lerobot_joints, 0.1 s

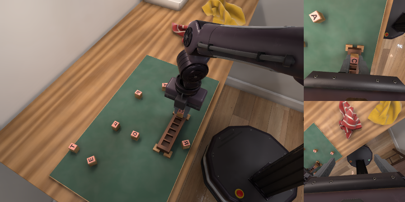R joints 162 -9 -134 83 -28 76 -161, 438 70 341, 0 0 -100, 0 -100 0, 110. L joints 28 129 -48 137 -56 13 -124, 244 431 62, 0 0 -100, -87 -50 0, 21. Torso joints 632. Base. Camera 5 696 604, 49 -31 -82, -53 -85 0
{"right_j1.pos": 162.2, "right_j2.pos": -9.4, "right_j3.pos": -134.3, "right_j4.pos": 83.0, "right_j5.pos": -28.2, "right_j6.pos": 76.5, "right_j7.pos": -161.5, "right_grip.pos": 100, "left_j1.pos": 28.3, "left_j2.pos": 129.1, "left_j3.pos": -48.5, "left_j4.pos": 137.4, "left_j5.pos": -56.1, "left_j6.pos": 13.3, "left_j7.pos": -123.7, "left_grip.pos": 19, "t1.pos": 632.4, "forward.pos": 0.0, "left.pos": 0.0, "turn_left.pos": 0.0}

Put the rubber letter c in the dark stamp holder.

{"right_j1.pos": 162.3, "right_j2.pos": -9.4, "right_j3.pos": -134.3, "right_j4.pos": 83.0, "right_j5.pos": -28.2, "right_j6.pos": 76.5, "right_j7.pos": -161.5, "right_grip.pos": 100, "left_j1.pos": 27.6, "left_j2.pos": 128.1, "left_j3.pos": -49.3, "left_j4.pos": 137.1, "left_j5.pos": -55.5, "left_j6.pos": 11.8, "left_j7.pos": -123.8, "left_grip.pos": 11, "t1.pos": 632.4, "forward.pos": 0.0, "left.pos": -0.1, "turn_left.pos": 0.0}
